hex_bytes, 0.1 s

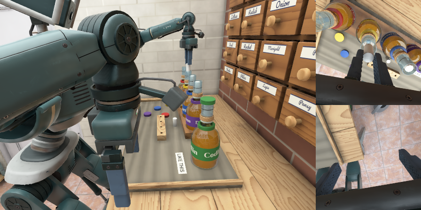R -62 209 229, 0 100 0, 0 0 -100, 110. L 159 137 928, 1 100 1, 27 1 -96, 20. Base. Camera 443, -2 38 93, 100 5 0

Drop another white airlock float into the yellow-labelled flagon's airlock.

80080080080080080000080080284D800800800D52800800800
